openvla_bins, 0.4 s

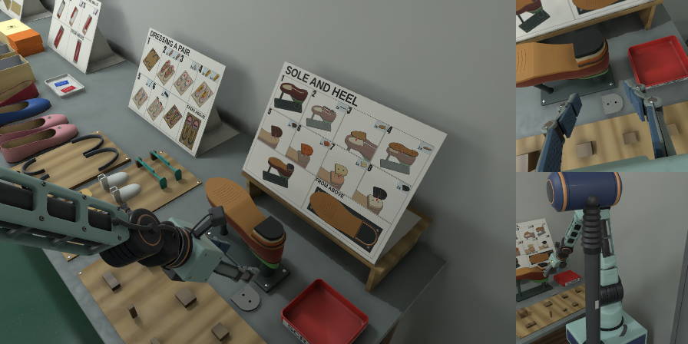R -44 173 775, 46 29 84, 69 48 -55, 74. Base. Camera 797, -1 -75 -66

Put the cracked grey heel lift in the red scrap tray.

129 139 137 128 128 128 138 128 128 128
